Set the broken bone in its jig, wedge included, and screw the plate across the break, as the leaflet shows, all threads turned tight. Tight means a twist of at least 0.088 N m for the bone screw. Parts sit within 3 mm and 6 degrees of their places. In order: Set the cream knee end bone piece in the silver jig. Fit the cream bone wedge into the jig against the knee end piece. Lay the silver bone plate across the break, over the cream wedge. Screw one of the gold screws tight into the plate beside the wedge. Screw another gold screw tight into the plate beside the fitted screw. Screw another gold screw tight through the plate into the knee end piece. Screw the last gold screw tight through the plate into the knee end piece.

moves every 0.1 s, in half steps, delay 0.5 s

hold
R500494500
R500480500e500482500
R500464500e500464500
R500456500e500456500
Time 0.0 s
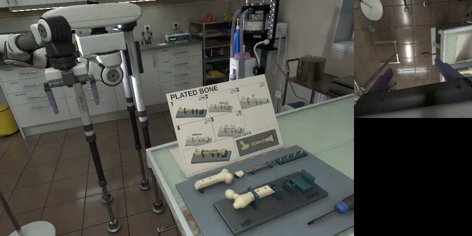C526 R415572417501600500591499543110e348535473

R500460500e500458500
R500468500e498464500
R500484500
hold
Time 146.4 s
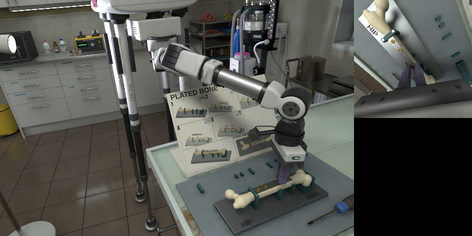C526 R564621377499600501495499600012e497544435

R500500500500392500500
R500500500500392500500
R500500500502392500500
R500500500502392500500
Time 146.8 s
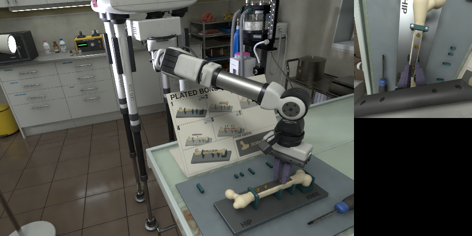C526 R563621377499600501425499566012e496546434

R500500500500392500500
R500500500500392500500
R500500500502392500500
R500500500502392500500
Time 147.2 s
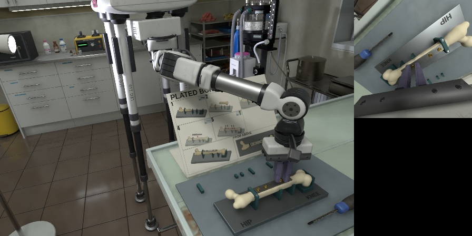C526 R563621377499600501402499483012e495549434

R500500500500392500500
R500500500500392498500
R500500500502394500500
R500500500500394500500
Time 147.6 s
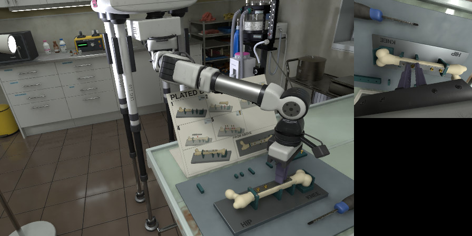C526 R563621377499600501436500423012e494550433

R502500500500392500500
R500500500500392500500
R500500500502400500500
R500500500500436500500
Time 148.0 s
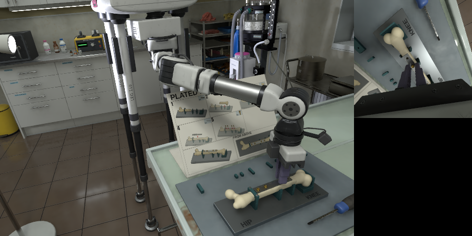C526 R563621377500600501510501401012e494552433

R500500500500476500500
hold
hold
R500504500
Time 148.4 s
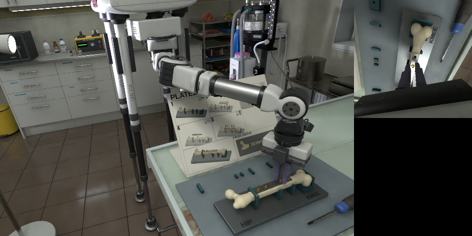C526 R563621377500600500578501437012e493554433

R500506500500500500488
hold
hold
hold
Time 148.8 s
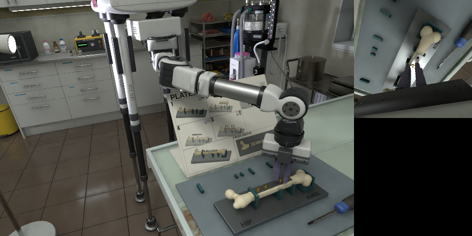C526 R563621377500600501589500453012e493554433

hold
hold
R500500500500508500500
R500500500500542500500
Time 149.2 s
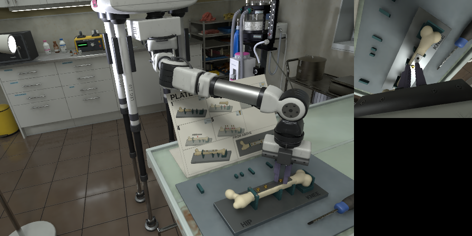C526 R563622377500600501589500454010e493555433

R500500500500582500500e504486501
R500500500500600500500
R500500500500604500500
R500500500500604500500
R500500500498604500500
